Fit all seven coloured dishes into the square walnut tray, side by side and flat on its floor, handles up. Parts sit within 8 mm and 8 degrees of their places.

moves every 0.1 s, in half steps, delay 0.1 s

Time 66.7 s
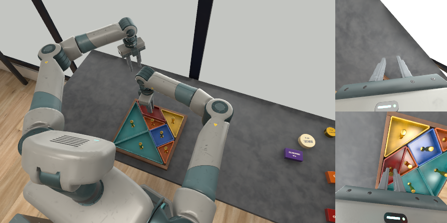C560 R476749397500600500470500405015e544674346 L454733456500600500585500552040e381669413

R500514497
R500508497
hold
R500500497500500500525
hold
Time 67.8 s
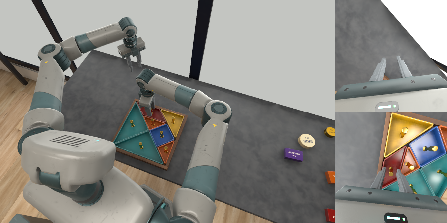C560 R476751397500600500470500405040e543676346 L454733456500600500585500552040e381669413

R504396496
R511376491
R522376482
R544388470
R566408458
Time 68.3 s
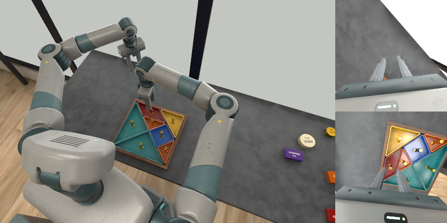C560 R478731396500600500470500405040e546664346 L454733456500600500585500552040e381669413

R586440446
R598468438
R587488444
R568496456
R539498473
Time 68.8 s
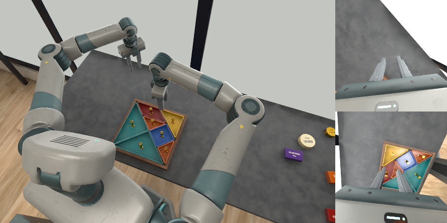C560 R495718386500600500470500405040e564657337 L454733456500600500585500552040e381669413

hold
R505498494500500500500
hold
hold
hold
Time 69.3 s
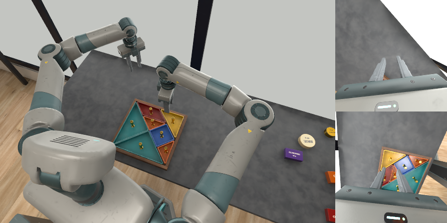C560 R500718383500600500470500405040e569657333 L454733456500600500585500552040e380669413

hold
hold
hold
hold
hold
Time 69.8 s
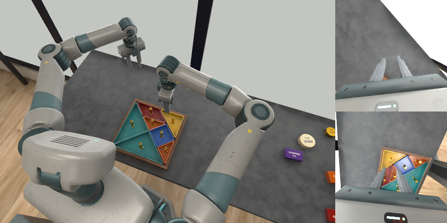C560 R500718383500600500470500405040e569657333 L454733456500600500585500552040e381669413

hold
hold
hold
hold
hold
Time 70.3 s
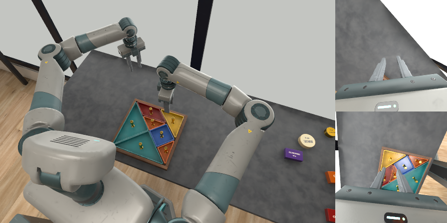C560 R500718383500600500470500405040e569657333 L454733456500600500585500552040e381669413

done
